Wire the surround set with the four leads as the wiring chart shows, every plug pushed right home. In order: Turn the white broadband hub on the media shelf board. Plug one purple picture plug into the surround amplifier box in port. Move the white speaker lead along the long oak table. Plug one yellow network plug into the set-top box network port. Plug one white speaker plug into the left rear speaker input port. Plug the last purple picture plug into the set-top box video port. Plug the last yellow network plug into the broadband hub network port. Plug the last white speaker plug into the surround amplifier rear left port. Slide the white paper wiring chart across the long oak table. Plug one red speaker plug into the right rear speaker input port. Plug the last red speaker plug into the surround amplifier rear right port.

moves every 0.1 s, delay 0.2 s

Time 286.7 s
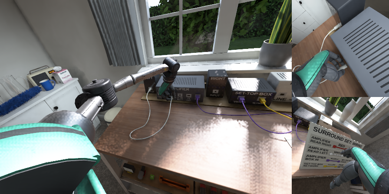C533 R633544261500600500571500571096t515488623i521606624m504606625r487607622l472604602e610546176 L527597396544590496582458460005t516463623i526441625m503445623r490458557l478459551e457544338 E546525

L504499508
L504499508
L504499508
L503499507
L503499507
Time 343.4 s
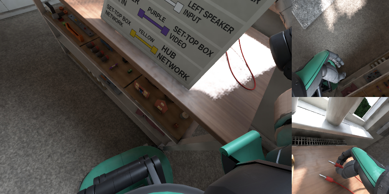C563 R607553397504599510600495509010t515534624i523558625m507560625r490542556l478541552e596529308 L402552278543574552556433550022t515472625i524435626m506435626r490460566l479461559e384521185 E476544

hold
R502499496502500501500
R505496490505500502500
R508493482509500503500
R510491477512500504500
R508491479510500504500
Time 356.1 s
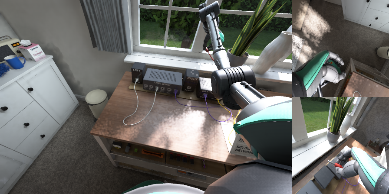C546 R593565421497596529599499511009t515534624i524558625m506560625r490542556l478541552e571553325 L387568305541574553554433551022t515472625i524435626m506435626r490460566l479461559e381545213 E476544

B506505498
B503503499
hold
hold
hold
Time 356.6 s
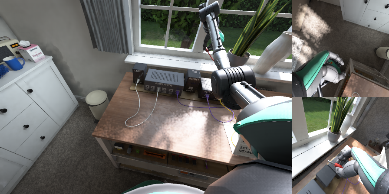C546 R593565421497596529599499511009t515534624i524558625m506560625r490542556l478541552e570553325 L387568305541574553554433551022t515472625i524435626m506435626r490460566l479461559e381545213 E476544

E495499
E474496
E445491
E422488
E419487
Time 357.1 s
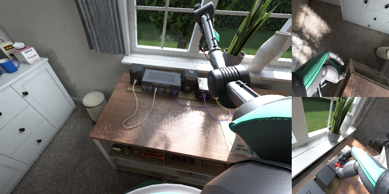C545 R584565425496596528599499516009t515534624i524558625m506560625r490542556l478541552e565553328 L384568299538574555552433554022t515472625i524435626m506435626r490460566l479461559e381545207 E473543

E439491
hold
hold
hold
hold
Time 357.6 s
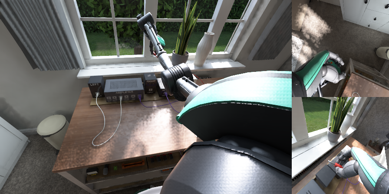C542 R517566440487596526588499547009t515534624i524558625m506560625r490542556l478541552e531554343 L369569256518574565531433568022t515472625i524435626m506435626r490460566l479461559e397546168 E454540

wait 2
Rt501506498
R500499500t501505499i499497499m500498499r500500501
R499497500l501500501
R498495501499501501500r500500502e501491503
R497493501498501501500i500498499l500499501e502485505
R497491500497501501500e502482505
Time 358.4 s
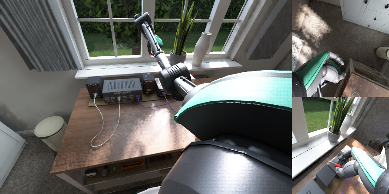C542 R515566441486596525588500548010t515534624i523558625m506560625r490542557l479541552e530553343 L369569255518574565531433568022t515472625i524435626m506435626r490460566l479461559e397546168 E454540

R495491499497502502500e502480505
R492493497496502502500e502479505
R491497493495502503500e503482505
R489504488494503503500t501506498i499496499m500497499e507487503
R489515482493504504500e514495502
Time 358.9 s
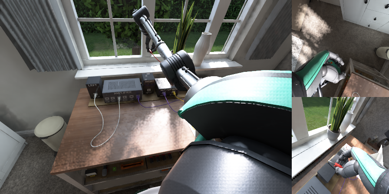C542 R512562439484597519589506545009t515534624i524558625m506560625r490542559l478540553e532542346 L369569255518574565531433568022t515472625i524435626m506435626r490460566l479461559e397546168 E454540

R493529475493506505500e524507501
R498540469493507505500t501507498e535513499
R506547464493508504500t501508498i499496499m500496499r500500499l501501499e542513497
R512549461493510504500e545511493
R516546460494510504500r500501498e545504492
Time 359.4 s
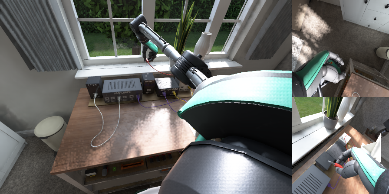C542 R508576427479597511592516535009t515534624i524558625m506560625r490542559l478540553e542544346 L369569255518574565531433568022t515472625i524435626m506435626r490460566l479461559e397546168 E454540

R519542461495510504500e543499491
R520536464495510504500e538495490
R519529468496509503500e532492490
R516522474497507503500e524493492
R512515481498505502500e517495494
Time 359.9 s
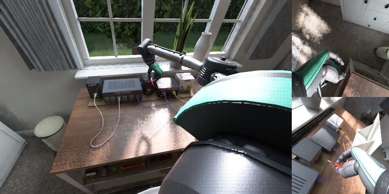C542 R517598407475597507596523515009t515535624i523558625m506559625r490543557l479541552e564546342 L369569255518574565531433568022t515472625i524435626m506435626r490460566l479461559e397546168 E454540

R507508489498503501500e509495497
R502503495t501506498m500497498e503498499
R500500499t501505498i500497499m500498498r500500501
Rm500498499r500499501l500500501
Rr500499501l500499501
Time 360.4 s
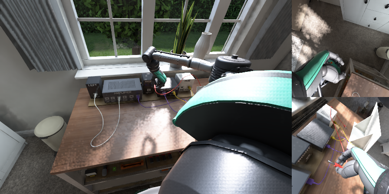C542 R522604400474596506596526508009t515534624i523558625m506559625r490543557l479541552e572543339 L369569255518574565531433568022t515472625i524435626m506435626r490460566l479461559e397546168 E454540

Rl500499501
hold
R500501500 L500501500
R500506500e500510500 L500506500e500505500
R500514500e500521500 L500514500e499513500
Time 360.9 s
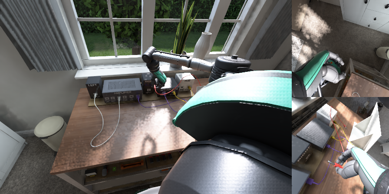C542 R522604400474596506596526508009t515534624i524558625m507560625r490542558l478540553e572543339 L369569255518574565531433568022t515472625i524435626m506435626r490460566l479461559e397546168 E454540

R500522500e500529500 L500522500e498520500
R500526500e500530500 L499527501e498522499
R500525500e500527501 L499525501e498521499
R500523500500501500500e500525501 L500523500500500500500e498521499
R501521500e500524501 L500520499e497520500
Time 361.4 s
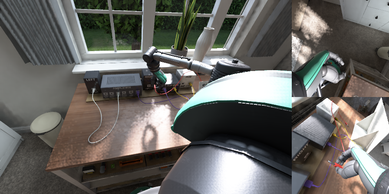C543 R524606398474596506596525508009t515534624i524558625m507560625r490542558l478540553e574545337 L371571254518574565531433568022t515472625i524435626m506435626r490460566l479461559e399545165 E454540

R500520500e500523501 L500519499e497520500
R500519500e501521502 L500518500e497519500
R500519500e501522502 L500520500e497520500
R500520500e501523501 L500521500e497521500
R500519499e501522501 L500519499e497520499
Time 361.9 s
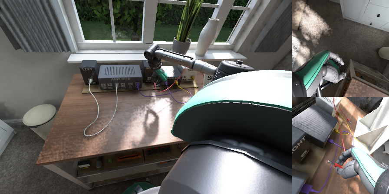C545 R527605395474596506596525507009t515535624i524558625m507560625r490542558l478540553e578545334 L374569251518574565531433568022t515472625i524435626m506435626r490460566l479461559e400543162 E454540

R501514500e502519501 L501513499e497519500
Re502514501 Le497514501
R500500500
hold
hold
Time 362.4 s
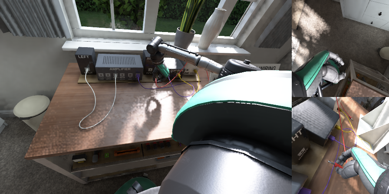C546 R531601392474596507596525507009t515535624i524558625m507560625r490542558l478540553e583544331 L378565248518574565531433568022t515472625i524435626m506435626r490460566l479461559e402542159 E454540

hold
hold
hold
hold
hold
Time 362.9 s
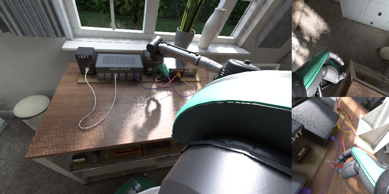C546 R531601392474596506596525507009t515535624i524558625m507559625r490542558l478540553e583545331 L378565248518574564531433568022t515472625i524435626m506435626r490460566l479461559e402542159 E454540

hold
hold
hold
hold
hold
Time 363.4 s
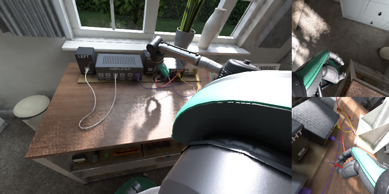C546 R531601392474596506596525507008t515535624i524558625m507559625r490542558l478540553e583545331 L378565248518574564531433568022t515472625i524435626m506435626r490460566l479461559e402542159 E454540

Rt502504499i499497499r500500501
hold
hold
hold
hold
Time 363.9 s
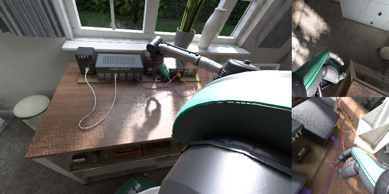C546 R531601392474596506596525507008t516535624i524558625m507559625r490542559l478540553e583545331 L378565248518574564531433568022t515472625i524435626m506435626r490460566l479461559e402542159 E454540

hold
hold
hold
hold
hold
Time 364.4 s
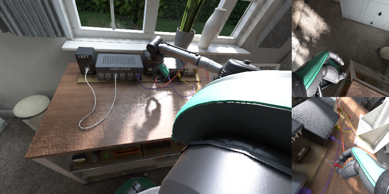C546 R531601392474596506596525507008t516535624i524558625m507559625r490542559l478540553e583545331 L378565248518574564531433568022t515472625i524435626m506435626r490460566l479461559e402542159 E454540

hold
hold
hold
hold
hold
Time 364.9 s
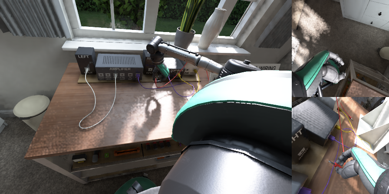C546 R531601392474596506596525507008t516535624i524558625m506559625r490542559l478540553e583545331 L378565248518574564531433568022t515472625i524435626m506435626r490460566l479461559e402542159 E454540

hold
hold
hold
hold
Rt499503500
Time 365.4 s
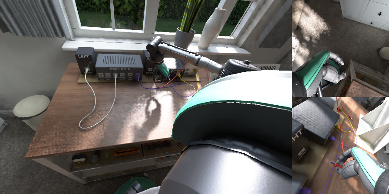C546 R531601392474596506596525507007t516536623i523557625m506558625r490542559l478540553e583545331 L378565248518574564531433568022t515472625i524435626m506435626r490460566l479461559e402542159 E454540

Rt498495502i501503501m500501501r500499502l501500502
Rt498500502i501498501m500497501r500498507l501499507
Rt499502501
Rt500505500i500495500m500495500
R500499500500499500500t500504500l500500501
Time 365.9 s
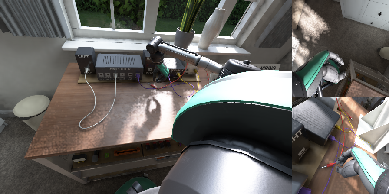C546 R531601392474596506596525507004t515537625i524555626m506556625r490540564l479539558e583545331 L378565248518574564531433568022t515472625i524435626m506435626r490460566l479461559e402542159 E454540

R500500500500497500500t500505498i499497499m500497499r500501499l500500499
R501501500501495499500t500506498i499497499m500498499l500500498
R501503500501491497500t500503498i499500499m500500499l500500499
R501503500501487495500t500498500i500503500m500502500
R501503501501485494500t500494500i500506500m500506500r500500501l500500501
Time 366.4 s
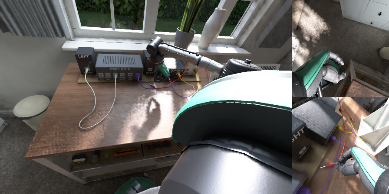C546 R531601392475597506596524512000t515542624i524551625m507552625r490541565l479539559e583544331 L378565248518574564531433568022t515472625i524435626m506435626r490460566l479461559e402542159 E454540

R501504501502484495500t500494501m500504501
R501504501502484495500t500494501i500505501m500505501
R501504500501484494500t500496500i500504500
R501504500501484494500t500496500i500504500m500504500
R501504500502484495500i500502500m500502500
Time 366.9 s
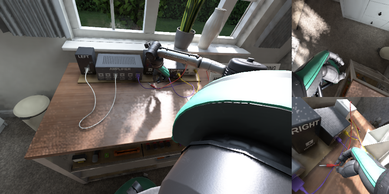C546 R532604392484599502591514540008t515535624i523558626m507559626r490541566l478539559e584543330 L378565248518574564531433568022t515472625i524435626m506435626r490460566l479461559e402542159 E454540

R501504500502484495500t500497500i500503500m500503500
R501504500501484495500t500497500i500503500m500503500
R501504500501485495500t500497500i500503500m500503500
R500504500501486495500t500497500i500503500m500503500
R500503500501489496500
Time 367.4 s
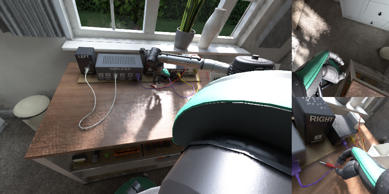C546 R533606392494600501574504567018t515530624i523564625m507564626r490541566l478539559e587539329 L378565248518574564531433568022t515472625i524435626m506435626r490460566l479461559e402542159 E454540

R500501500501493498500
hold
hold
hold
hold
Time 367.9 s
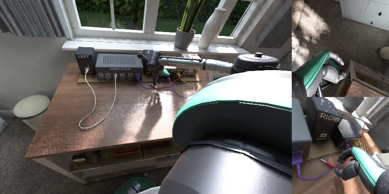C546 R533607392498600501566500575022t514528624i523566625m507566626r490541566l478539559e588538329 L378565248518574564531433568022t515472625i524435626m506435626r490460566l479461559e402542159 E454540

R501500500
R501499500
R501499500
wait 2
R497503502501500499500
R494507505
R490511507502500498500
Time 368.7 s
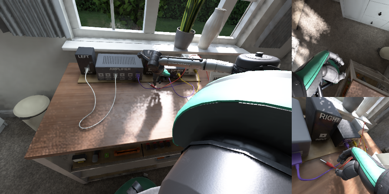C546 R533607392498600501567500575022t514528624i523566625m507566626r490541566l478539559e588537329 L378565248518574564531433568022t515472625i524435626m506435626r490460566l479461559e402542159 E454540

R489513509503500497500
R491514506
R495513503
R498511502501500500500
R500510500
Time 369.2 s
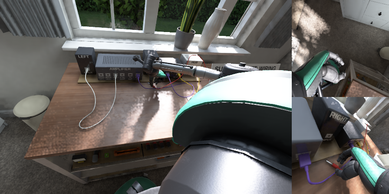C546 R529613396501600504567496575022t515528624i523566625m507566626r490541566l478539559e583548330 L378565248518574564531433568022t515472625i524435626m506435626r490460566l479461559e402542159 E454540

R501508500
R500506500
hold
R501506500
Rt501500501
